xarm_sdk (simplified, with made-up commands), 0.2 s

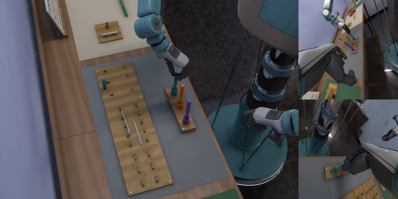R 338 -251 125, 0 -1 -100, -20 98 -1, 2, tips 15 38 123, 21 57 125, 4 52 124. L 421 99 206, 0 0 -100, 0 100 0, 29, tips 16 -17 107, 16 -77 108, 6 -44 75. Base. Camera 1018 160 1097, -45 -35 -82, -62 79 0
right.set_servo_cartesian([338.2, -251.5, 124.6, -179.5, -0.2, -168.7])
right.set_gripper_position(14)
right.move_thumb(14.8, 38.3, 123.5)
right.move_index(21.3, 57.5, 125.1)
right.move_middle(3.8, 52.3, 124.2)
left.set_servo_cartesian([421.1, 99.2, 205.8, -179.9, 0.2, 179.8])
left.set_gripper_position(254)
left.move_thumb(15.7, -16.6, 107.0)
left.move_index(16.2, -76.8, 107.7)
left.move_middle(6.2, -43.8, 74.5)
base.move(0.0, 0.0, 0.0)

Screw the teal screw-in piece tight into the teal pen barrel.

right.set_servo_cartesian([338.3, -251.4, 124.6, -179.9, 0.2, -192.7])
right.set_gripper_position(0)
right.move_thumb(16.9, 46.1, 121.6)
right.move_index(20.9, 51.6, 123.3)
right.move_middle(3.9, 51.4, 123.8)
left.set_servo_cartesian([421.1, 99.1, 205.8, -180.0, 0.3, 179.8])
left.set_gripper_position(258)
left.move_thumb(15.4, -15.9, 106.5)
left.move_index(16.4, -76.5, 107.7)
left.move_middle(6.3, -44.1, 74.0)
base.move(0.1, 0.1, 0.0)
